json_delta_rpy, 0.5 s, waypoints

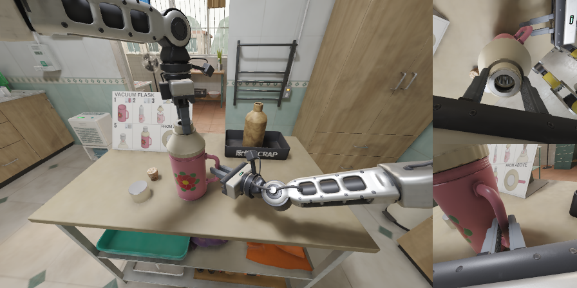R 490 50 104, 59 78 -21, 80 -60 0, 13. L 486 138 268, 0 0 -100, -88 -47 0, 53. Base. Head 6 33. Camera 129 9 444, 83 9 -55, 11 -99 0

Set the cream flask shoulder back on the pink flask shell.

{"right": {"position": {"x": -0.2, "y": 0.1, "z": 0.0}, "rotation": {"roll": -0.1, "pitch": -0.1, "yaw": 0.0}, "grip": 0.00}, "left": {"position": {"x": 0.0, "y": 0.0, "z": -8.6}, "rotation": {"roll": 0.0, "pitch": 0.0, "yaw": -25.5}, "grip": 0.36}, "base": {"forward": -0.1, "left": 0.0, "turn_left": 0.0}}
